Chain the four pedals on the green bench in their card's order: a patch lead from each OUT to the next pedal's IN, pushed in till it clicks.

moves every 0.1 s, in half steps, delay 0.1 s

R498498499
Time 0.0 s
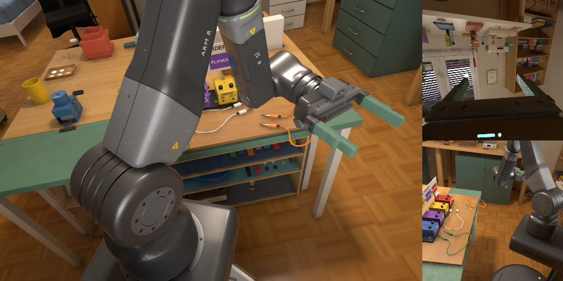C545 R555581325553507415585505553110e502491357

R498502499
R498512499e500514500
R498526499e498528499
R498536499e498538499
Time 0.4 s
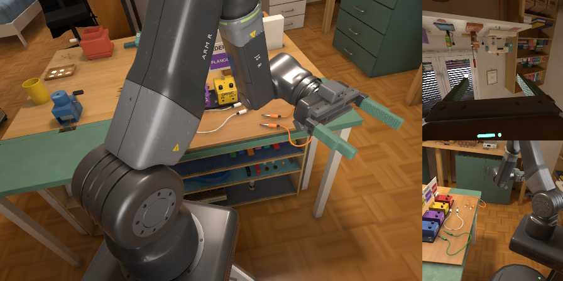C545 R555585325553507415585506553110e503495357

R498546499e503544504
R498552499e507550508
R498546499e504546505
R499538497e500540500
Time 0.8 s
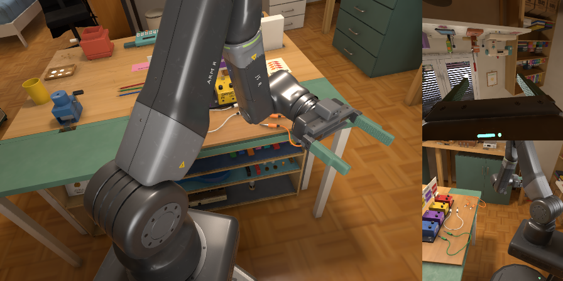C545 R555595325553507415585506553110e504505358

R497534496e497536496
R496536498e497538496
R498540499e500542500
R498540499e502542501
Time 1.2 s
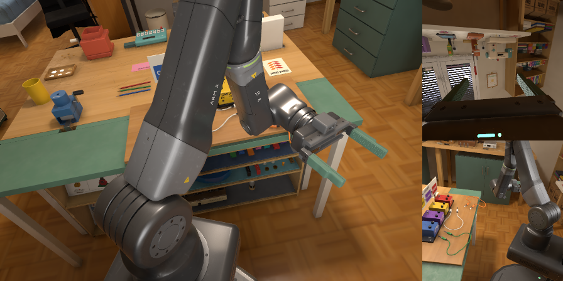C545 R555604325553507415585506553110e503514358

R498538499e500538500
R498538499e500538500
R498536499e498538499
R498538499e498540499
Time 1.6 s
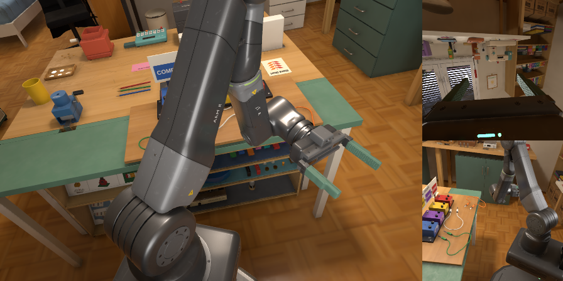C545 R555613325553507415585506553110e503522358

R498536499e497538496
R498526499e493530492
R498512499e495516493
hold
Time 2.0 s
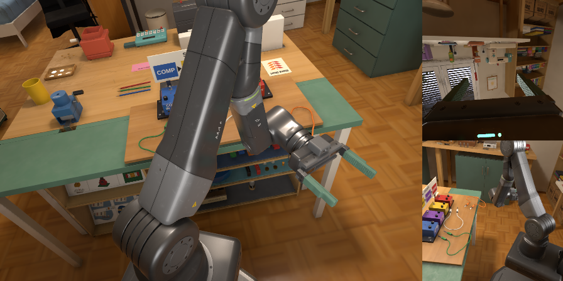C545 R555619325553507415585506553110e502529357

hold
hold
hold
R489502512508504497460
R479504528517510493460
